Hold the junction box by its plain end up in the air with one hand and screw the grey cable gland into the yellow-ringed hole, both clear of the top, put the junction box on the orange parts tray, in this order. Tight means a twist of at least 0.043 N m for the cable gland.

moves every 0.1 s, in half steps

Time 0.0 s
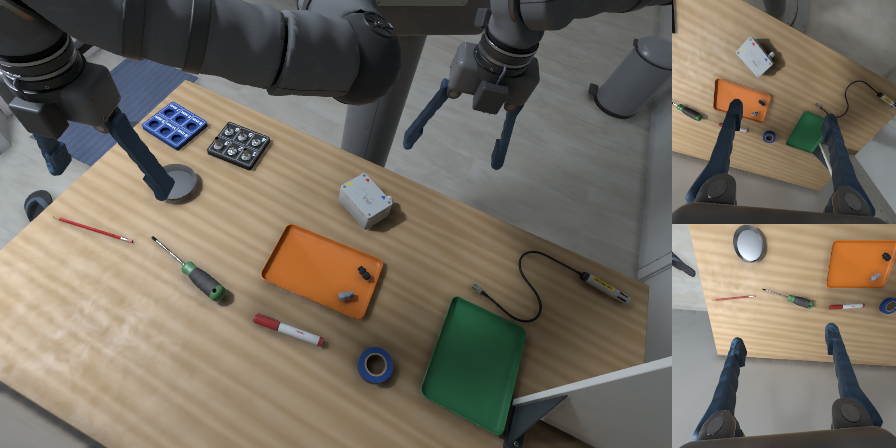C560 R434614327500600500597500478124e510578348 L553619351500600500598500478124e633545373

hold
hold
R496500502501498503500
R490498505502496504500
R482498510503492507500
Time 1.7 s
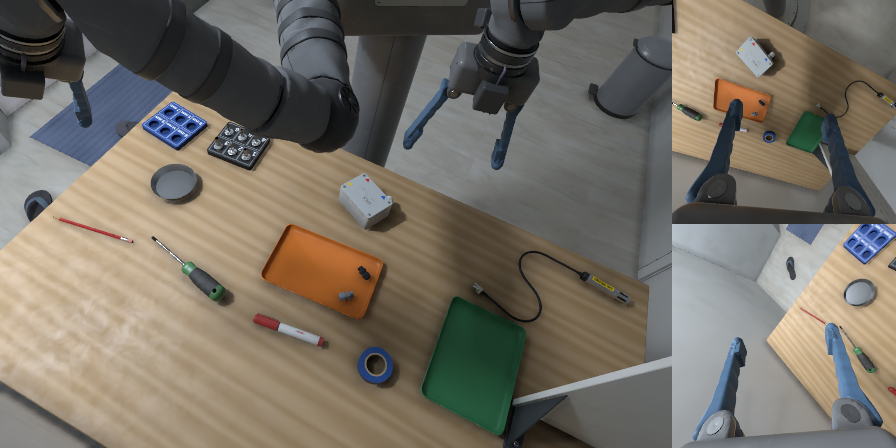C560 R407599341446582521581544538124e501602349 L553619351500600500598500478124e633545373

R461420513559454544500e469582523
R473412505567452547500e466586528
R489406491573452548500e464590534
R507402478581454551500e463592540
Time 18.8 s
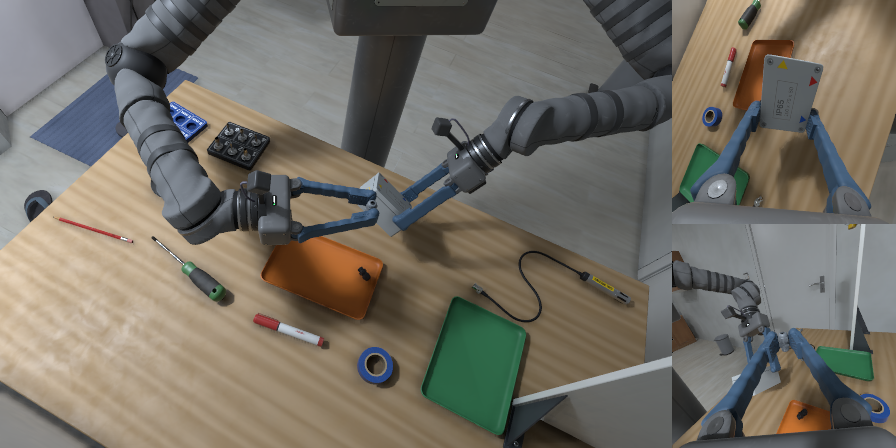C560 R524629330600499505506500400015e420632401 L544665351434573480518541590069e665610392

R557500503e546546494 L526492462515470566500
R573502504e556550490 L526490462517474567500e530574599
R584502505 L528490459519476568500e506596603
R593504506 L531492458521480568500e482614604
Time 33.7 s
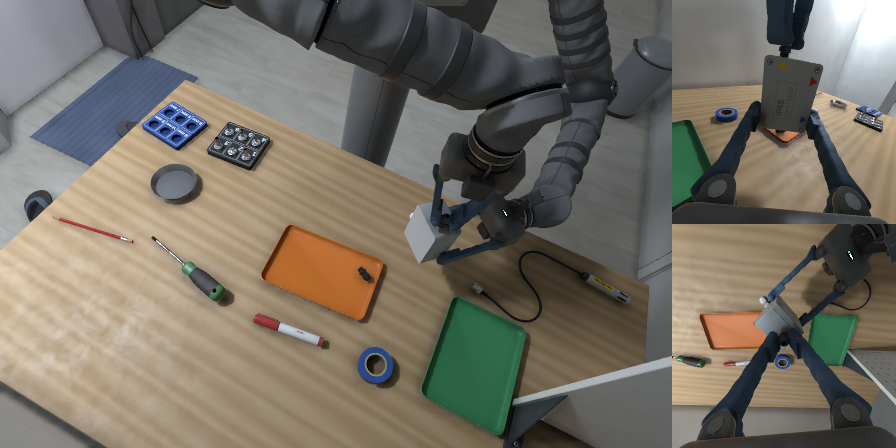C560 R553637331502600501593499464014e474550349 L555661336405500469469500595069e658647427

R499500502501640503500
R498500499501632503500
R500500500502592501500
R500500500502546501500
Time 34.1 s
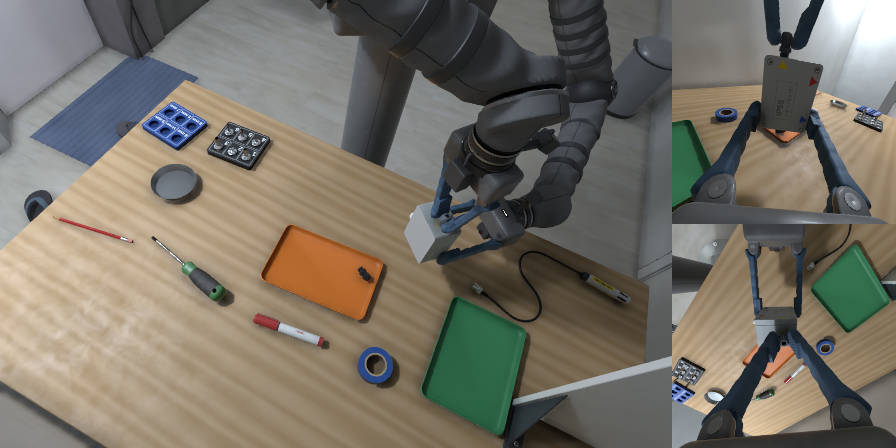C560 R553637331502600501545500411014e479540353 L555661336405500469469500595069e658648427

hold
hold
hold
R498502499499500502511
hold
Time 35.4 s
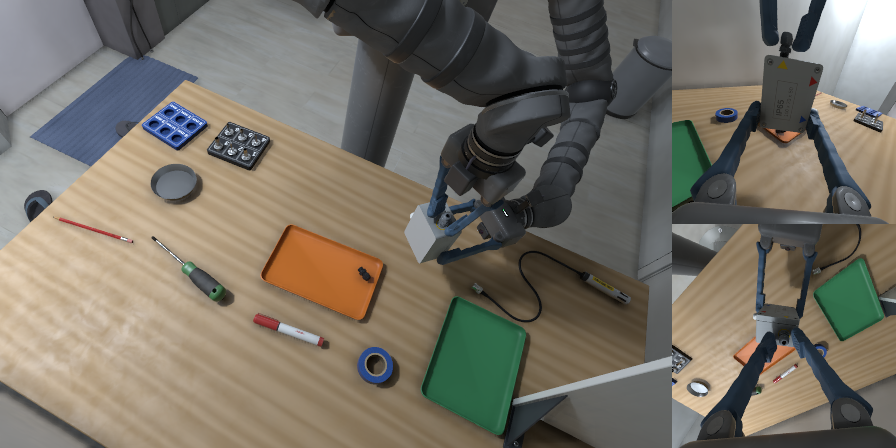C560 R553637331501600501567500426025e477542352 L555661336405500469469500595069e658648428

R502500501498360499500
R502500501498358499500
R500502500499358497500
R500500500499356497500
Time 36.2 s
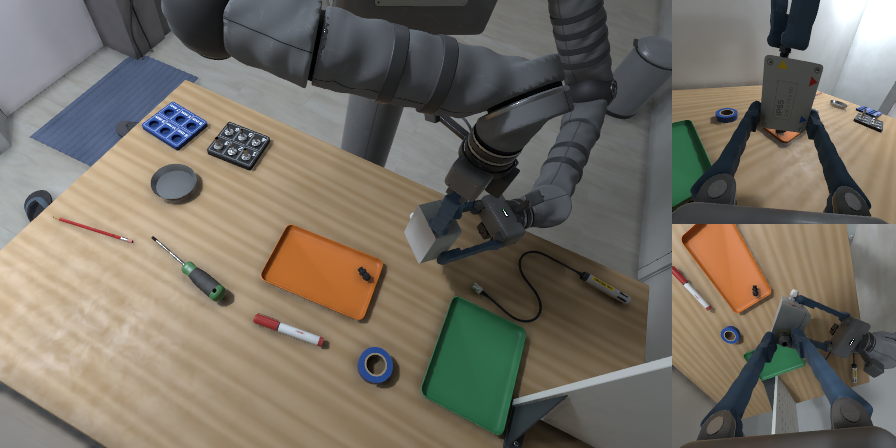C560 R553637331501600501567499575025e471564346 L555661336405500469469500595069e658648428

R502500501499358497500e495562492
R500500500498356499500e499562494
R500500500497356498500e500560496
R500500500497358498500e503558499
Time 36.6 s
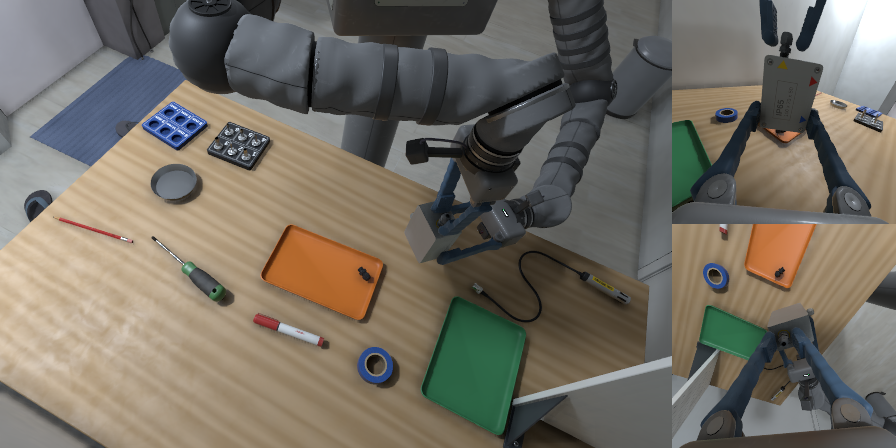C560 R553637331501600501472500596025e470575345 L555661336405500469469500595069e658648428

R500500500498358499500
R500502500498358499500
R500502500498356499500
R500500500498356499500e511560505
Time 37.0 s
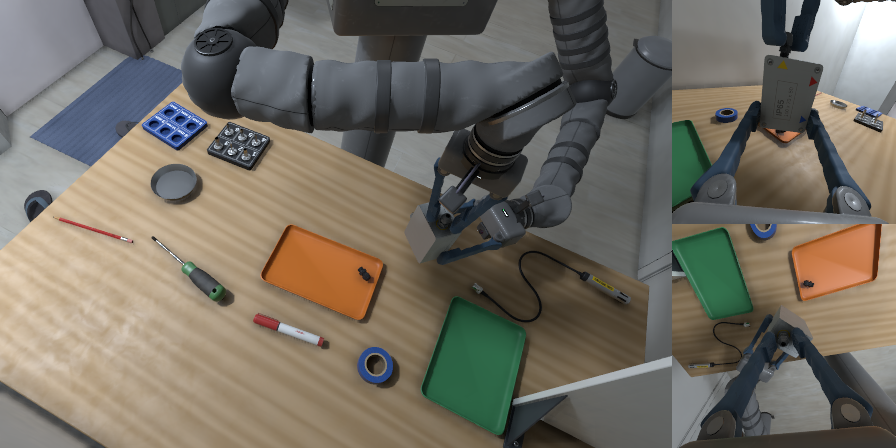C560 R553637331501600501408501538025e471585346 L555661336405500469469500595069e658648428

R502500501498356499500
R502500501499358497500
R500502500499358497500
R501500498498358496500
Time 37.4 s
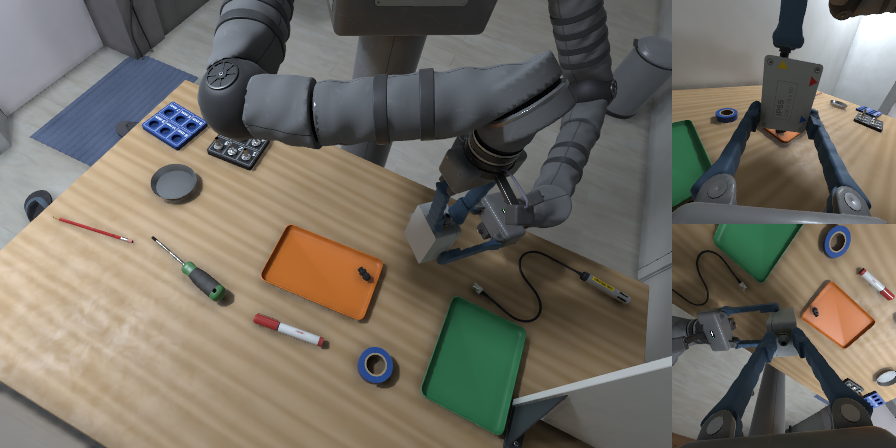C560 R553637331501600501412502452025e474595347 L555661336405500469469500595069e658648428

R500502500497356498500e508524505
R500500500497358498500e503506502
R498500499498358499500e500498500
R500500500498358499500e506510501
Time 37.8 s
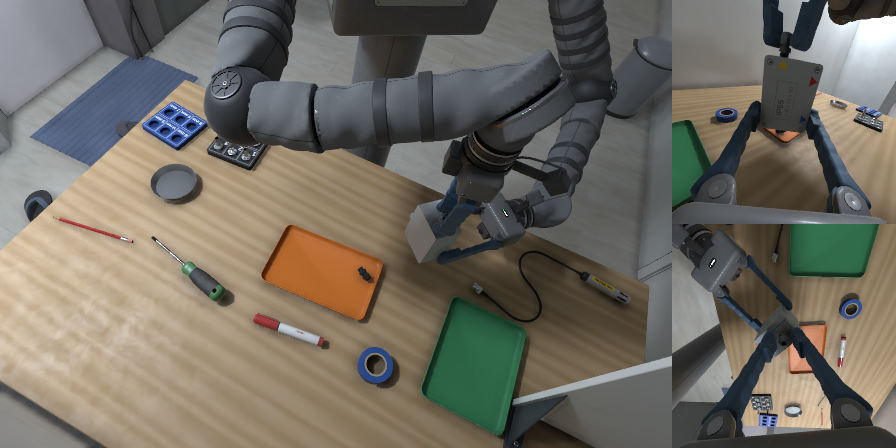C560 R553637331501600501483501402025e475598347 L555661336405500469469500595069e658648428

R500500500498364499500
R502500501498406499500
hold
R500500500500486500500
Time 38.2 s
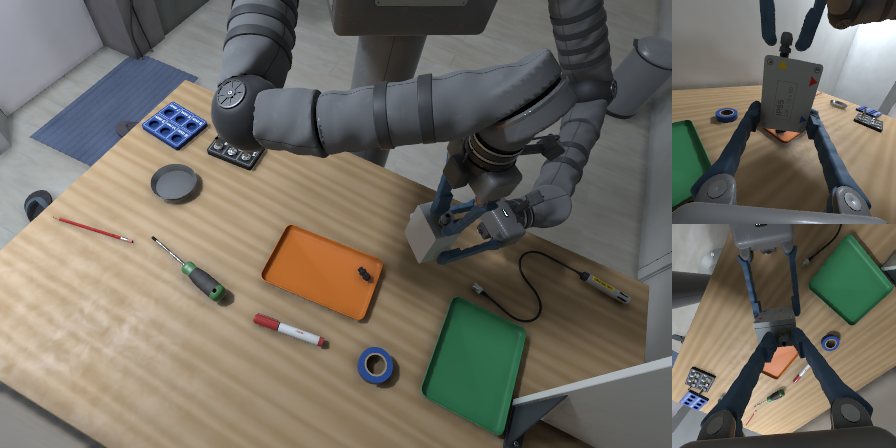C560 R553637331501600500534500406025e477602348 L555661336405500469469500595069e658648428

hold
hold
R500500500500502500486
hold
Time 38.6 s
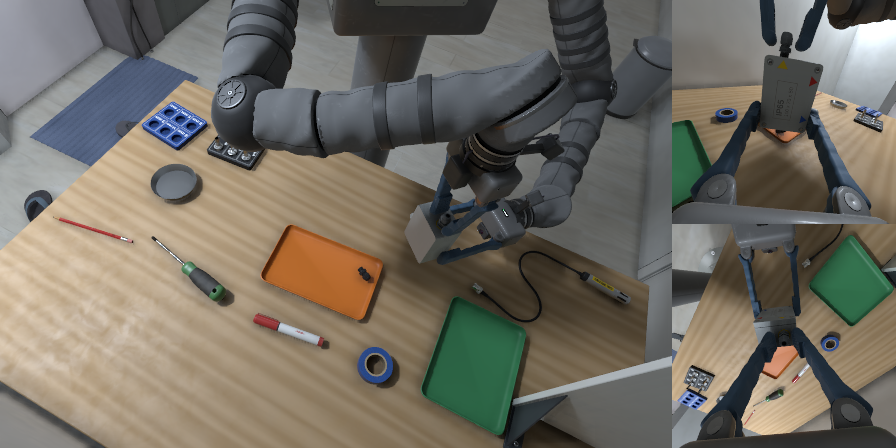C560 R553637331501600501535500406025e477602348 L555661336405500469469500595069e658648428

hold
hold
hold
hold
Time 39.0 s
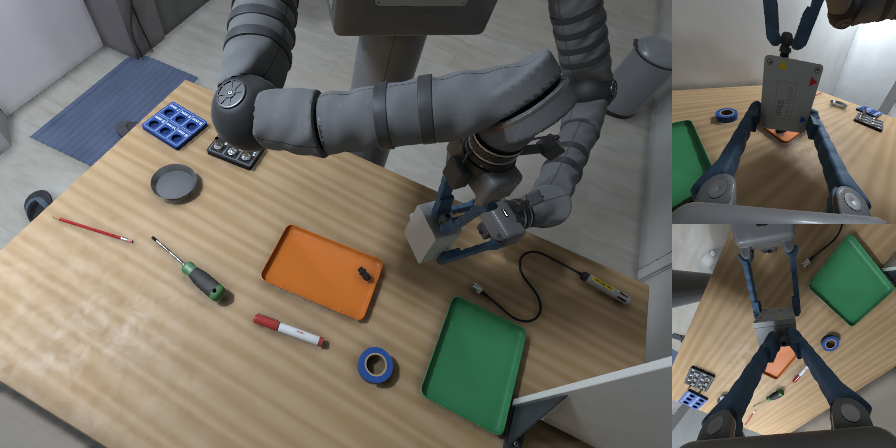C560 R553637331501600501535500406014e477602348 L555661336405500469469500595069e658648428

R500500500500508500500
R500500500500550500496
R500500500502596501505
R500500500502628501500e482452491
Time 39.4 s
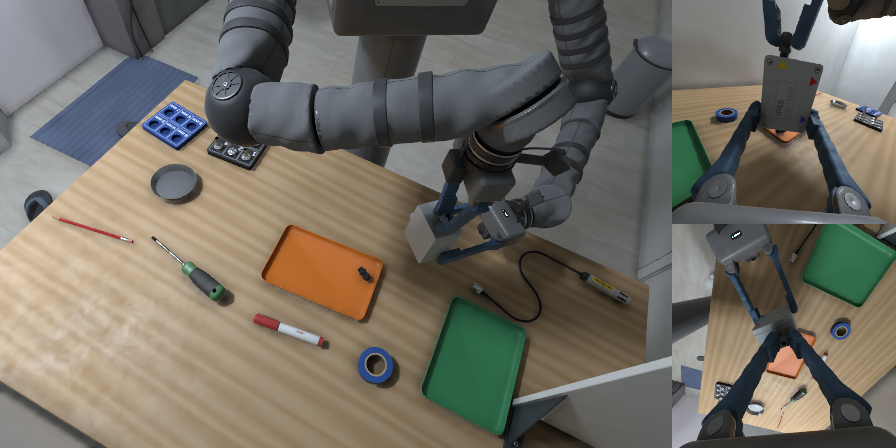C560 R553637331501600501498501400014e475598347 L555661336405500469469500595069e658648428

R500500500502640501500e484448492
R500500500501644503500e485446493
R500500500501644503500e487444494
R500500500501642503500
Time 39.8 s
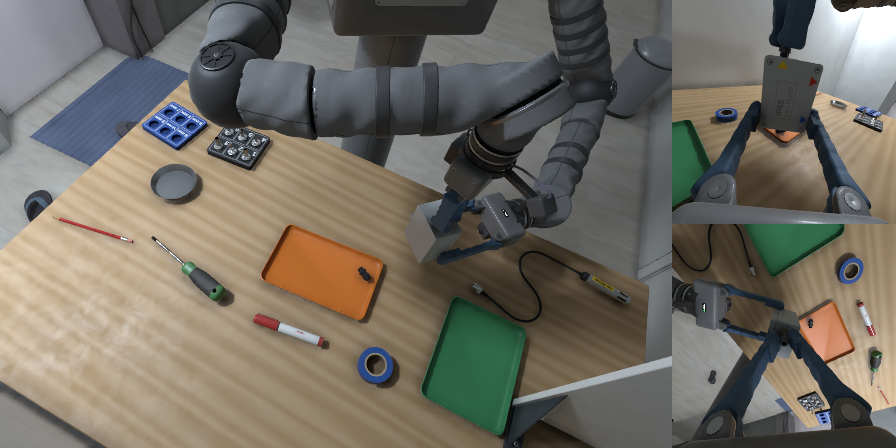C560 R554637331501600500428501431014e472589346 L555661336405500469469500595069e658648428

R499500502502642501500
R500500500502642501500
R500500500502644501500
R500500500503644502500
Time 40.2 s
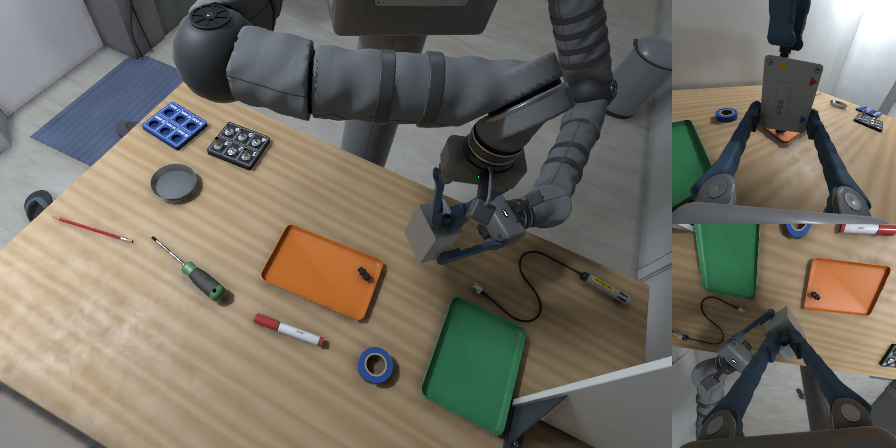C560 R554637331502600500403501524014e471578345 L555661336405500469469500595069e658648428

R497500501503644502500
R498500499503642502500
R500500500501642503500e504448505
R500500500502642504500
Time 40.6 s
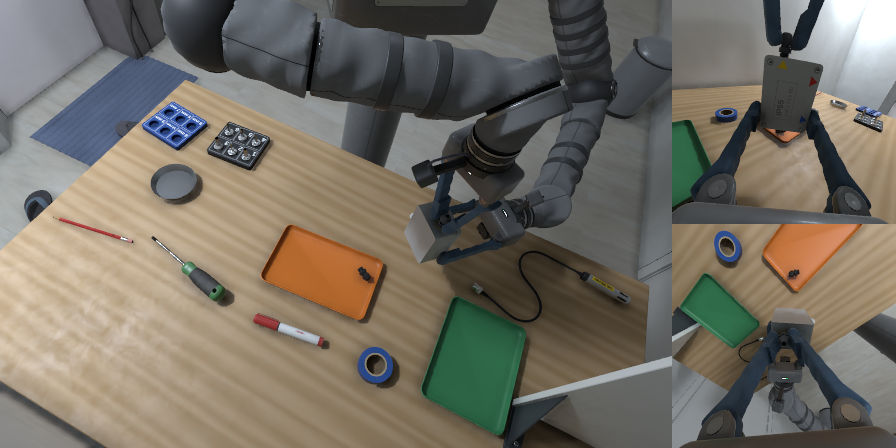C560 R553637331502600501448500585014e470568346 L555661336405500469469500595069e658648427

R499500502502644504500
R500500500502644504500
R500500500501644503500
R500500500501642503500
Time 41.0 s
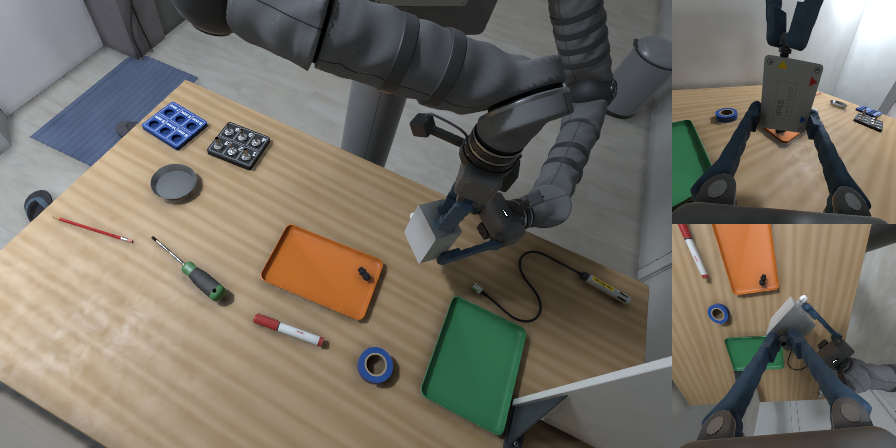C560 R554637331501600500545499589013e473557347 L555661336405500469469500595069e658648428

R498500499502642501500
R498500499502644501500
R500500500502644501500
R499500502501644503500
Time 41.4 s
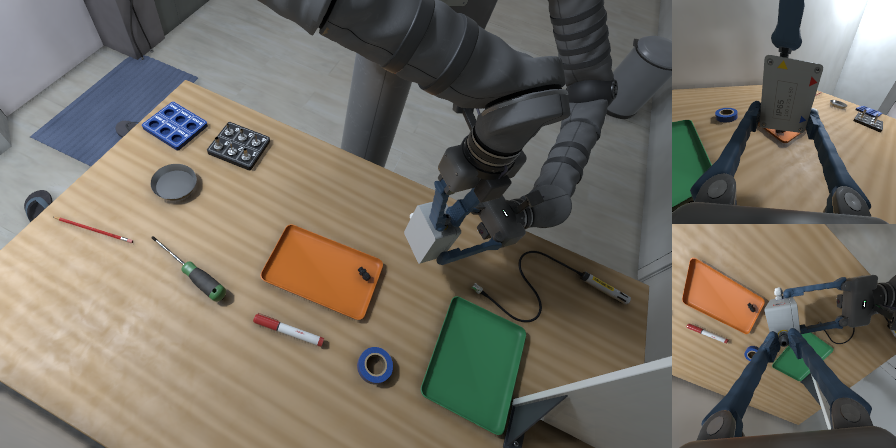C560 R553637331502600501598498521013e475547350 L555661336405500469469500595069e658647427

R500500500502642504500
R498500499503642502500e523458517
R498500499502642501500e523462517
R498500499501644503500
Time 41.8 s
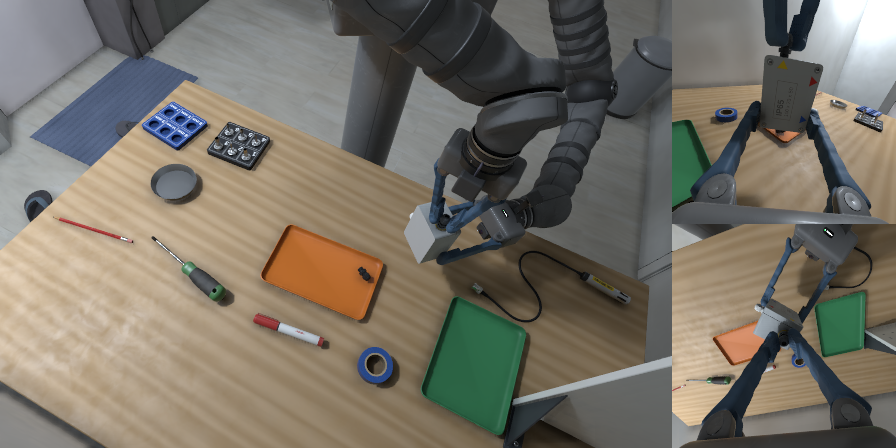C560 R553637331502600501577499437013e480538353 L555661335405501469469500595069e658647427

R500500500501636503500
R500500500501594503500
hold
hold
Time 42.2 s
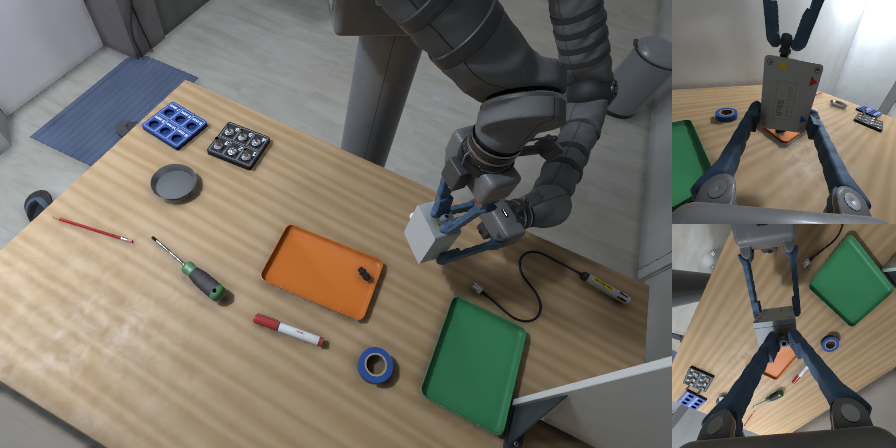C560 R553637331502600501535500406013e485531357 L555661336405500469469500595069e658647427

hold
R500500500500500500500
R498500499500500500511
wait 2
R500500500
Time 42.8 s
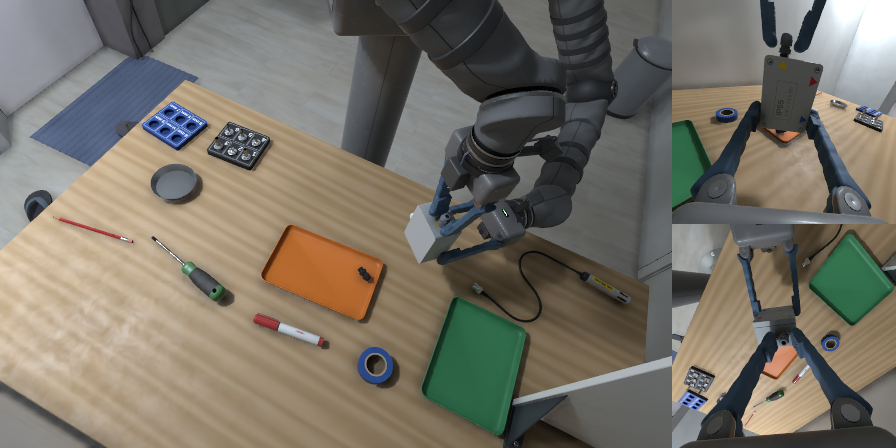C560 R553637330502600501535500406024e485531357 L555661336405500469469500595069e658647427

hold
hold
R500500500500492500500
R500500500500450500500
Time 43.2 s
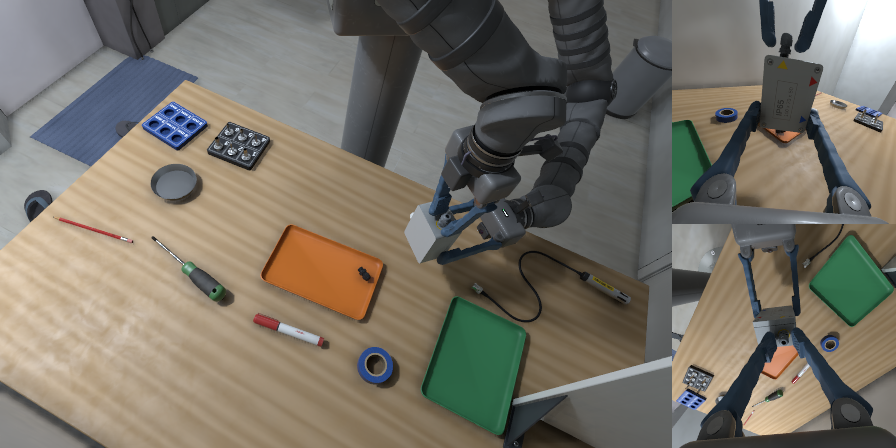C560 R553637331501600501539500408025e485531357 L555661336405500469469500595069e658648428

R500500500498404499500
R500500500498370499500
R500500500498360499500
R500500500499358497500
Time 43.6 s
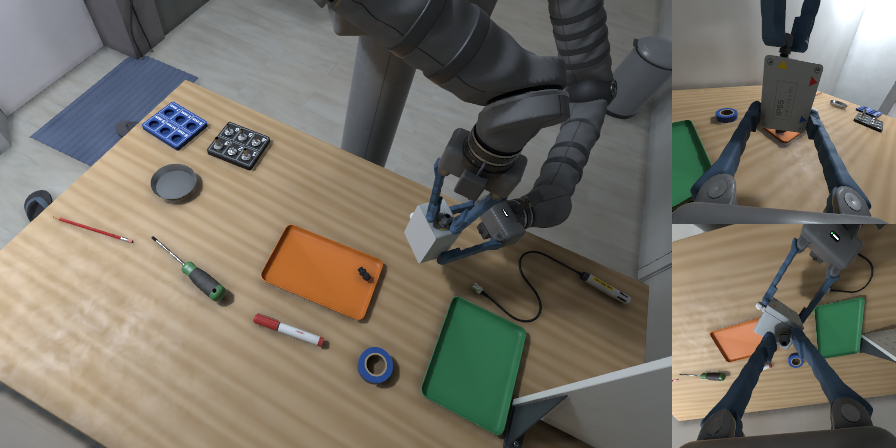C560 R553637331501600501588499452025e479540353 L555661336405500469469500595069e658648428

R500502500499358497500
R500502500499356497500
R500502500498356499500
R500500500498358499500
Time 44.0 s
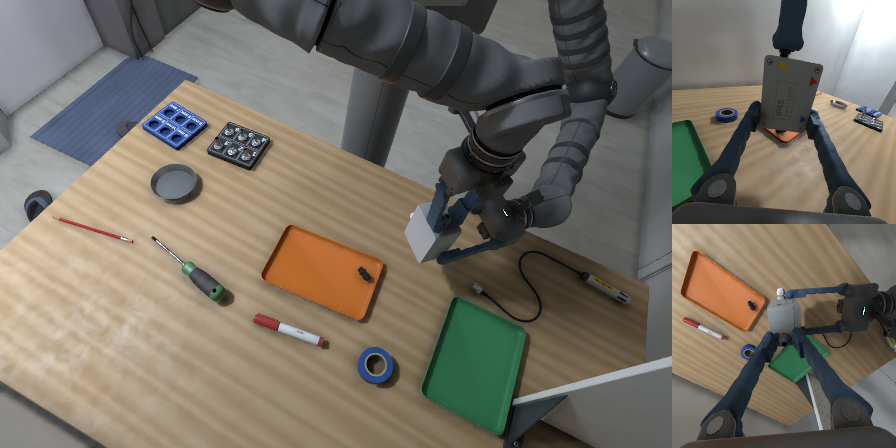C560 R553637331501600501587498549025e474552349 L555661336405500469469500595069e658648428

R500500500498358499500
R500500500498358499500
R500500500499356497500
R500500500499356497500
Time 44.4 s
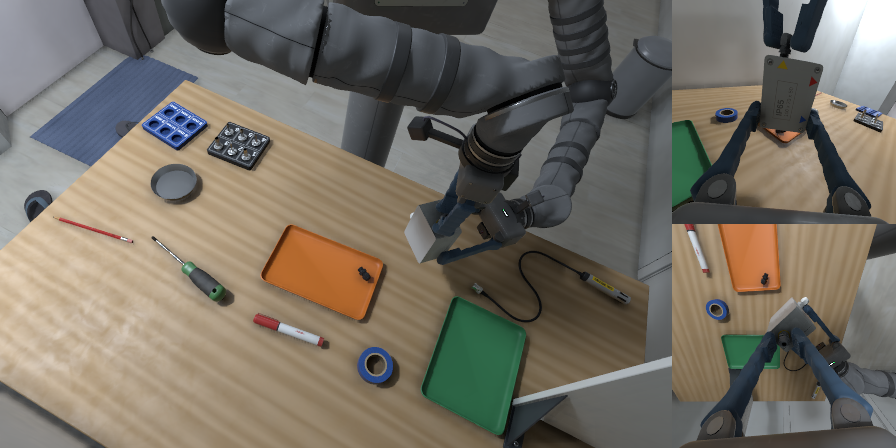C560 R553637331501600501517499599025e471562347 L555661336405500469469500595069e658648428

R500500500498358496500
R500502500497358498500
R500500500497358498500
R500500500498356499500
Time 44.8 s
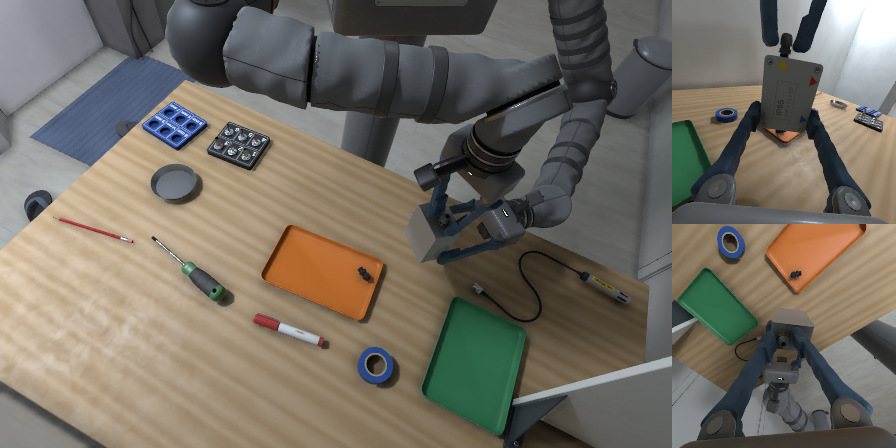C560 R553637331502600501434501575025e470573346 L555661336405500469469500595069e658648428

R500500500498356499500
R502502501498356499500
R502502501498358499500
R502500501498358499500
